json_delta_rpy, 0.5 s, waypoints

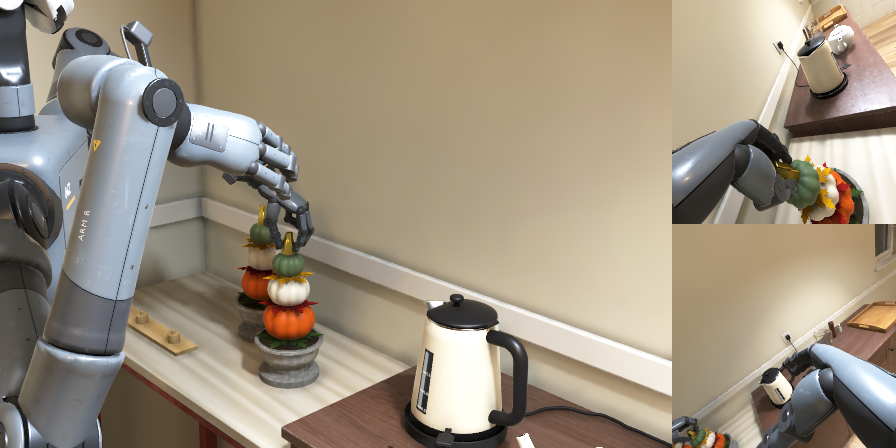R 361 -202 622, 12 84 -53, 97 -20 -10, 96, tips 17 -13 122, 29 106 123, 6 107 125, -18 107 121. L 460 434 301, -1 0 -100, -95 31 1, 19, tips 17 -29 123, 25 -66 125, 6 -63 124, -14 -42 56. Base. Camera 356 -1151 833, 12 95 -29, 99 -12 1

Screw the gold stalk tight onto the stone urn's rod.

{"right": {"position": {"x": -0.6, "y": 0.6, "z": 0.3}, "thumb": {"thumb_x": -0.1, "thumb_y": 0.1, "thumb_z": 0.0}}, "left": {"position": {"x": 0.2, "y": -0.7, "z": 0.8}, "rotation": {"roll": -0.5, "pitch": -0.1, "yaw": -34.7}, "grip": 0.04, "thumb": {"thumb_x": 0.8, "thumb_y": -12.7, "thumb_z": -3.9}, "index": {"index_x": -1.0, "index_y": 7.7, "index_z": -2.0}, "middle": {"middle_x": 0.0, "middle_y": 6.9, "middle_z": -2.9}, "ring": {"ring_x": 0.1, "ring_y": 0.0, "ring_z": -0.1}}, "base": {"forward": 0.1, "left": 0.0, "turn_left": 0.0}}
